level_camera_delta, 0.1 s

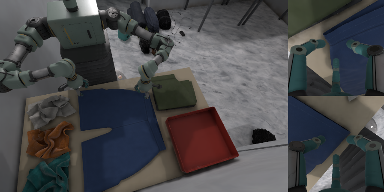R -375 842 449, 0 100 0, -26 0 96, 55, tips 0 -35 147, 31 18 147, -31 18 147. L 43 837 438, 0 100 0, 27 0 -96, 54, tips 0 35 147, 30 -18 147, -30 -17 147. Base. Camera 897, 4 90 44, 100 -5 0

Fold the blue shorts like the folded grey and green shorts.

R504517505500499499501t500500500i500500500m500500500 L498518497500500500501t500500501i500500500m500500500
